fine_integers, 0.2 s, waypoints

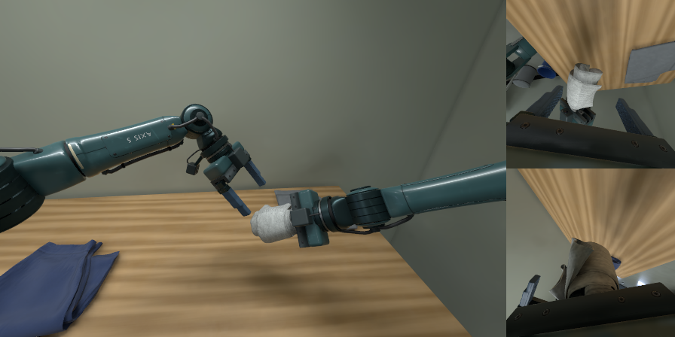R 460 -79 1017, 40 74 -54, -77 -5 -63, 4. L 496 -37 1083, -16 -57 -80, 90 -42 12, 98. Base. Head -5 28. Camera 120 -7 1351, 88 -7 -46, -8 -100 0
45968,-7897,101716,-17643,12250,1265,355,49648,-3750,108326,22523,13663,-6404,9805,0,0,0,-801,4822

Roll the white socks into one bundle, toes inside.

45952,-7894,101727,-17320,12759,1588,0,49324,-3713,108171,22341,13658,-6213,10105,1,13,0,-799,4829
